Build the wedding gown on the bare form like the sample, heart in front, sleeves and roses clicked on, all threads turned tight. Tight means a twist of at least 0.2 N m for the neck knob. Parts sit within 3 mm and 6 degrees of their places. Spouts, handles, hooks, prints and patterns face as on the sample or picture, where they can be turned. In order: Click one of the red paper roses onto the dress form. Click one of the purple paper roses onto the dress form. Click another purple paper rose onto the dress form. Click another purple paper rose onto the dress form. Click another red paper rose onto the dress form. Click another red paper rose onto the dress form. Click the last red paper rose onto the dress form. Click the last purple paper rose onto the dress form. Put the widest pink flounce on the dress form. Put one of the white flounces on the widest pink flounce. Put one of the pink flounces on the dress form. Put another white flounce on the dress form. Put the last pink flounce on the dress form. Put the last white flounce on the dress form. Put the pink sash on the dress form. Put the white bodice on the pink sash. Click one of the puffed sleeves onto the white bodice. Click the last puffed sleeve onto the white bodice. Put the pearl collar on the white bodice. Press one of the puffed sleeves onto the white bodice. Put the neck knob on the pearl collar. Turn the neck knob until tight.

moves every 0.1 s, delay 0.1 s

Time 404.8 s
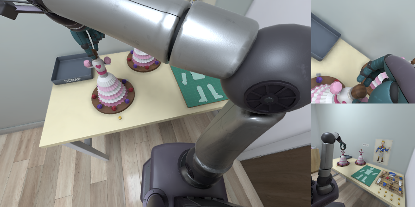C559 R448573340500600500476500597031t515524624i524570625m506570625r490541564l478540557e535530273

R501499499500449500500
R501499500500444501500l501500501
R501499500501441501500
R501499501500440501500e512507536
R501498500500438501500
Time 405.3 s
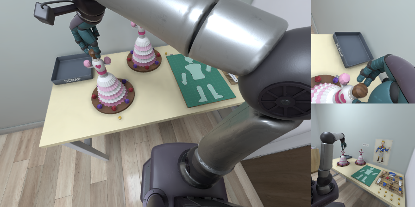C559 R448573340501600500416501554031t515524624i524570625m506570625r490541566l479539559e540529271

R501498500500437501500
R502498500500440502500
R502499500499446501500
R502500500499457501500
R501500499499474500500
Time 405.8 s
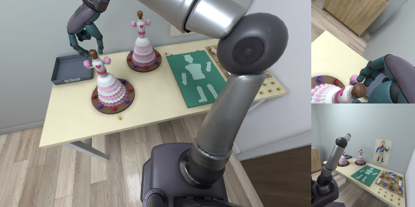C559 R448573340500600501404500472031t515524624i524570625m506570625r490541566l479540559e543537295

R501500499500488500500
hold
Rt500504500i500495500m500496500
hold
Ri500495500m500496500
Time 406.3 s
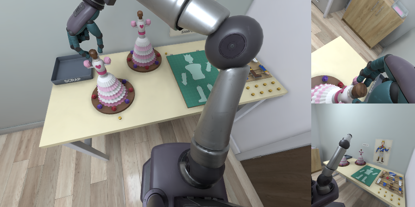C559 R448573340500600500410500457027t515526624i524567626m506568625r490541566l479540559e540542303

Rt500503500i500499500m500496500
Rt500503500m500496500
Rt500503500m500496500
Rt501505499i499495499m500498499
Rt502514496i498490497m500494497r500500497l500500498
Rt502522492i498486496m500490495
Rt502520493i498488496r500500497l501500497
Rt501514496i499491498m500493498r500500497
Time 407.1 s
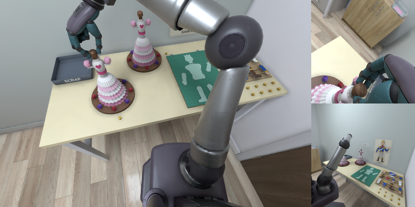C559 R448573340500600500410500457019t515530624i524565625m506563625r490541564l479540558e540542304

Rl501501498
Rr500500497l500500498
Rl500500498
Ri498491497r500501497l500500498
hold
Rr500501498l500501498
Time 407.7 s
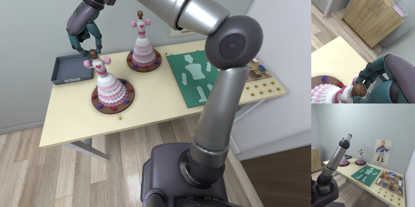C559 R448573340500600500410500457019t515530624i524564626m506563625r490541559l479540554e540542303

R502501499500501500500
R502503499500502500500r499501498l500501498
R502504499500505500500t502515495m499493497
R502503499500508500500t502518494i499489497m499492496l500501499
R501503499500517500500t503520493m500491496r500501499
R501503499500529500500t503521493i498488496m500490496
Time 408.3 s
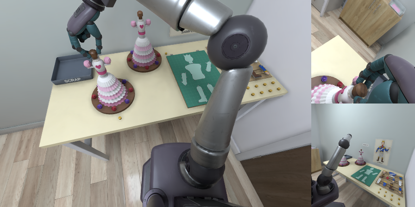C559 R448573340499600500408499461018t514530624i524564625m506563625r490542556l478542551e541541302

R501503498500545499500t504521493
R501503498500558499500
R501503499500564500500
R502503499500564501500
R502502499500562501500
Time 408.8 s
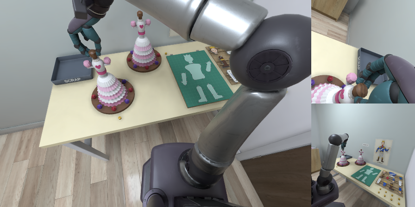C559 R448573340501600500403501524018t513530624i524563625m506563624r490543556l478542551e542532280

R501502499500560501500
R501502499501555501500
R501502500501539501500
R501502500501521500500
R501502500t506521492
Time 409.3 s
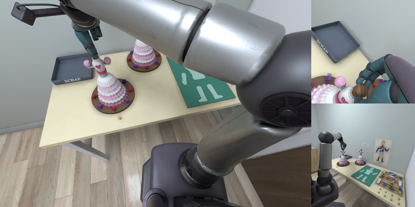C559 R448573340499600500451500587018t513530624i524563625m506563624r490543556l478542551e538529269

hold
hold
Rt507521493i498490497m500491496
R501499500t503510498i499495499m500496499
R501497500t500499500i500501500m499500500
Rt500498500i500502500m500502500
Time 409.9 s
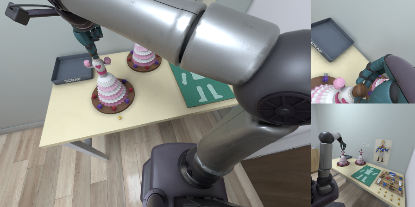C559 R448573340500600500457500590019t513530623i524564625m506563625r490543556l478542551e538529269

Rt500496500i500504500m500504500
hold
R500499499t503499501i500496501m500496501r500497511l501497509
Ri500496500m500496500
Ri500494500m500495500
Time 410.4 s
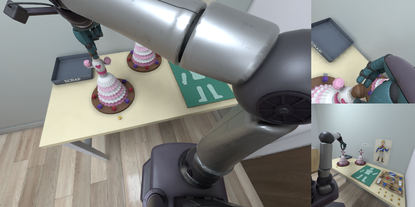C559 R448573340500600500457500590026t513525624i524567626m506566625r490542558l478541553e538529269

Rt501501500m500499500
R501499498t501514497i499492498m500494498r500501499l500500499
Rt503527491i498486495m500488494r500500497l500500497
Rt504535485i497481492m499483491l501500497
Rr500500497l501501497
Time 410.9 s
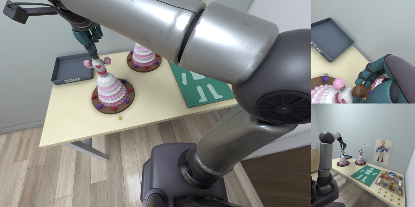C559 R448573340500600500457500590018t515529624i524562626m506562625r490540564l479539558e538529269

Rt504534485i496481492m500482492r500500497
Rr500500497l500500498
Ri495480492r500500497l500500498
hold
Rt502534485r500501497l500501498
R501499498500503500500
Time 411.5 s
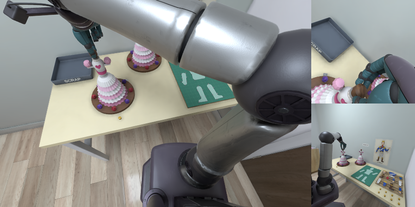C559 R448573340500600500457500590018t516529624i524562626m508562625r490540560l479540554e538529269

R501499498500510500500
R501499499500517500500i497480492r500501498l500501498
R500499499500524500500
R501500499500528500500
R501500499500530500500t507534485r499502499
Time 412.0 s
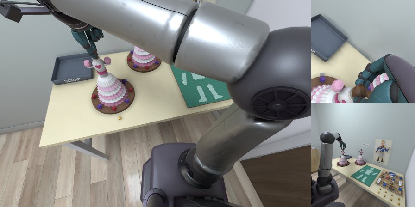C559 R448573340500600500472500596018t513530624i524561625m508563625r490541557l478541551e536530271

R502499499500525500500t509534485i496482493m497480490
R502499499
Rt514534485
hold
hold
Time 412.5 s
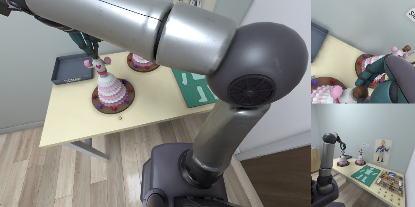C559 R448573340500600500501500600016t507530623i524560625m507563625r490543556l478541551e532531276

Rt513526491i498487495m498484493
R503498499t505509498i499496499m499494498
Rt500499500i500501500m500501500
Rt499497500i499503500m501503500
Rt499496500i499504500m501505500
Rt504494500i500508499m500507499r500498504l500499504
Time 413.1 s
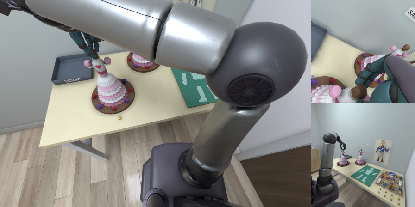C559 R448573340500600500502500600022t507527624i524563626m507566626r490543556l478541551e531531276

Rt506496501i499508500m499504500r500499503l500499503
Rt506499501i500505500m499501500r500498507l501498506
Ri500501500r500500504l501500503
R501499499500499500500t502501500i500499500r500500504l500500503
R500500498500493500500i500499500r500500502l500500502
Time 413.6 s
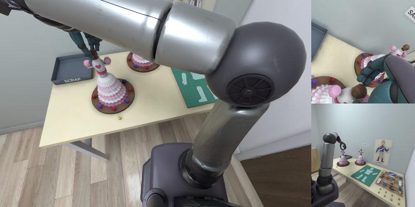C559 R448573340500600500502500600032t513524624i524570625m507570625r490541563l478540557e531531276

R500500497500486500500t501500500r500500502
R501500498500480500500
R501499499500476501500r500500501l501500501
R502499499500469501500r500499501
R501499499500461501500
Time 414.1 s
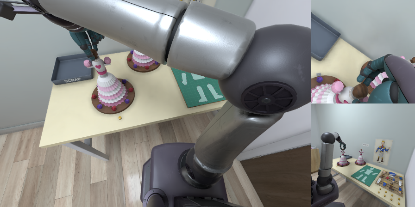C559 R448573340500600500478500598031t514524624i524570625m507570625r490541565l478540559e535530273

R501499499501457500500r500499501
R501499500501459500500
R501499500501472501500
R501499500501485501500
hold
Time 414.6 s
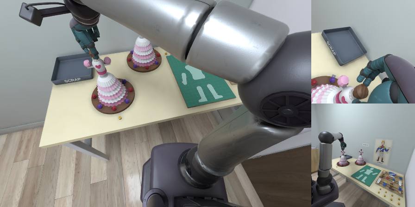C559 R448573339500600500432500573031t515524624i524570625m507570625r490540566l479540559e539529268

Rt500505500i500495500m500495500
hold
Rt500505500i500494500m500495500
Rt500502500i500494500m500495500
Rt501500500i500495500m499500500
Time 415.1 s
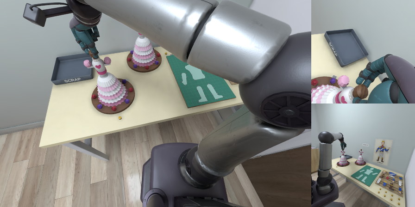C559 R448573340500600500430499571022t515528625i524564626m507566626r490540566l479540559e540529268

Rt500502499i500499499m499498499
Rt501516496i499494498m499492497r500500499l500500499
Rt503528490i498488495m500486494r500500497l500500497
hold
Ri497488496r500500497
Rt502525491i497488496r500500497l501501498
Rl501501498
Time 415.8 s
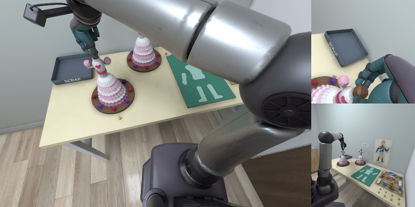C559 R448573340500600500430499571018t515530624i524561625m507564625r490540563l478540556e540529268

Rr500500497l501501498
Rr500501497l500500498
hold
R501499499500504500500r500501497l500500498
R501499499500510500500
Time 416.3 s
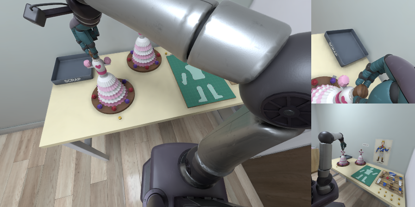C559 R448573340500600500430499571018t515530624i524562625m507564625r490541558l478541553e540529268

R501499499500517500500
R501499500500524500500r500501499l500501499
R501499500500528500500t504527490i498487496m499485494
R502499500500529500500t507530488i498486495m498483493r500502499
R502499500500524500500t509533485i497485494m498481491
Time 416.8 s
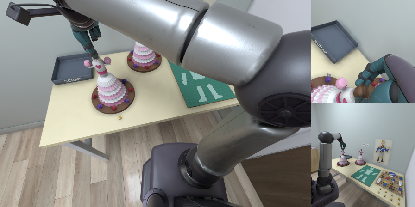C559 R447573339500600500453500588017t510530624i524560625m507565626r490542556l478542551e538529268

R502499500500516500500t512534485m498479490
Rt513534485
Rt514534485
R503499501
Rt516534484
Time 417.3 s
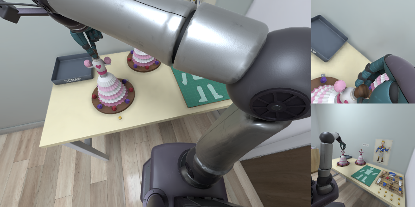C559 R447573339499600500470500595016t508531623i524559625m506565626r490543556l478542551e536529270

R501499499500500500500
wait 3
R501499499500500500500t515534485i496485494
hold
hold
Rt515534484
Rt514533485i498486494
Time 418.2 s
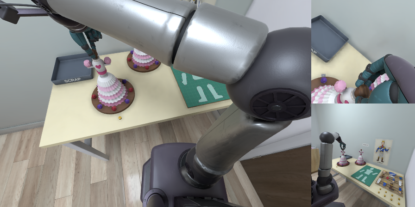C559 R447573339499600501468499595016t511531624i523559625m505566626r490543556l478542551e536529270

Rt506516495i499493498m500490496
Rt489488503i500502500m500501500
Rt488480506i500505501m500505501
Rt488479505i500506500m500506500
Rt489483502i500509501m501507500r500498502l500499502
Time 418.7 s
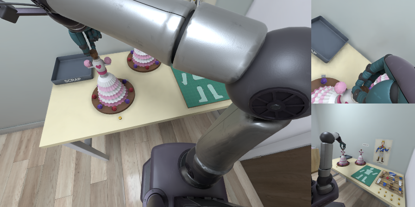C559 R447573339499600500469499595011t523537622i523559625m505567626r490543556l478542551e537529270

Rt494490500i500509500r500499504l501498503
Rt499497501i500508501m501500500r500497505l501498505
Rt501500500i500504500m501498499r500499506
R501493500t502489500i500513500m501510499
R503483501500501500500t501479500i500520500m500521500r500501503l500500502
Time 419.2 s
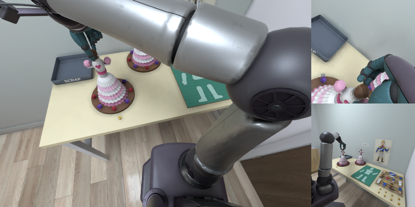C559 R447573339499600500469499595034t513522624i523571626m506571625r490540561l479539556e536529270

R504468500r500500502
R505455498500502500500m500510500r500500502l500500502
R508446494l500500502
R513442489500502500500
R520444483
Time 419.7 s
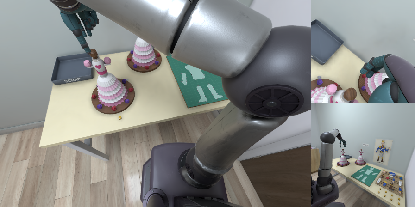C559 R448560339500600500471500596075t514502624i523591626m506592625r490540565l478539559e535530272

R527448477500502500500
R532452472
R534454470500502500500
R534457470500502499500
R533459471
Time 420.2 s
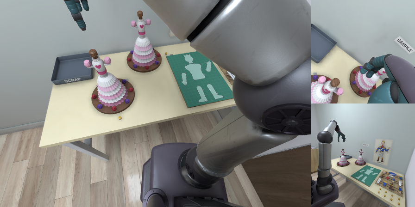C559 R459538330499600501473499596075t514501624i523591626m506592625r490540566l478539559e538529266

R529466476500502500500
R523474481
R515484488499501500500
R508492494
R503497498
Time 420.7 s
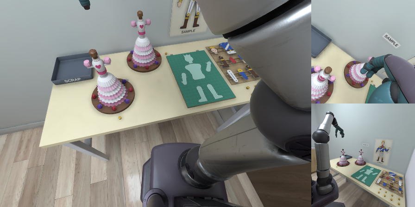C559 R470524320499600501476499597075t514501624i523591626m506592625r490540566l478539559e540528260

hold
hold
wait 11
R502500500
hold
hold
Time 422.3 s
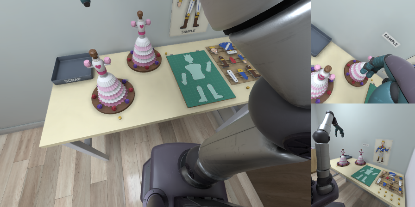C559 R470524320500600500476500597075t514501624i523591626m506592625r490540566l478539559e540528261

hold
hold
hold
hold
hold
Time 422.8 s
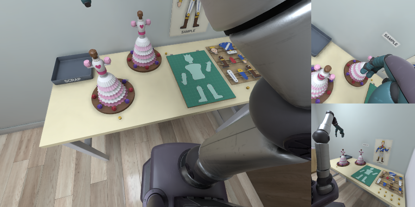C559 R470524320500600500476500597075t514501624i523591626m506592625r490540566l478539559e540528261

done
